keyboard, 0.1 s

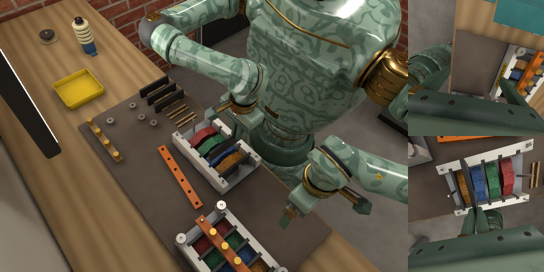R 96 657 466, 0 100 1, -64 -1 77, 7. L 227 642 248, 0 100 0, -77 0 -64, 110. Base. Camera 1597, 1 82 57, 100 -1 0

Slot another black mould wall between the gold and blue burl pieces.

R> f5 x7
